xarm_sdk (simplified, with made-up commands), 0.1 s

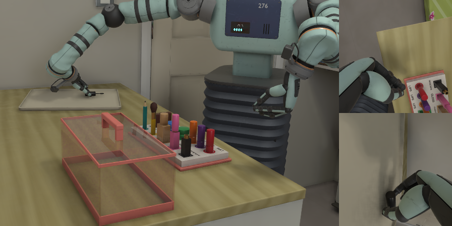R 157 -623 816, -42 55 -72, -82 -57 5, 15, tips 12 20 104, 13 58 105, 5 37 63. L 621 115 957, -9 -88 -47, -4 -47 88, 0, tips 10 -34 103, 18 -38 104, 3 -42 105. Base. Camera 1553 234 1195, -91 -33 -27, -35 94 4
right.set_servo_cartesian([157.2, -623.1, 815.6, 176.0, 44.1, -58.3])
right.set_gripper_position(155)
right.move_thumb(12.2, 20.3, 104.5)
right.move_index(13.0, 58.4, 105.4)
right.move_middle(5.2, 36.6, 62.6)
left.set_servo_cartesian([620.8, 115.2, 956.9, 118.1, 0.4, -6.0])
left.set_gripper_position(0)
left.move_thumb(9.7, -33.7, 103.4)
left.move_index(18.0, -38.2, 104.1)
left.move_middle(3.1, -41.7, 105.3)
base.move(0.0, 0.0, 0.0)

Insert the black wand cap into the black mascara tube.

right.set_servo_cartesian([157.4, -622.0, 815.6, 176.0, 44.2, -58.8])
right.set_gripper_position(163)
right.move_thumb(13.2, 19.5, 105.1)
right.move_index(12.9, 58.6, 105.4)
right.move_middle(5.1, 36.4, 61.9)
left.set_servo_cartesian([621.0, 115.2, 956.9, 118.1, 0.4, -6.0])
left.move_thumb(11.7, -36.8, 103.1)
left.move_index(18.9, -40.5, 104.2)
left.move_middle(3.4, -40.8, 104.4)
base.move(0.2, 0.0, 0.0)
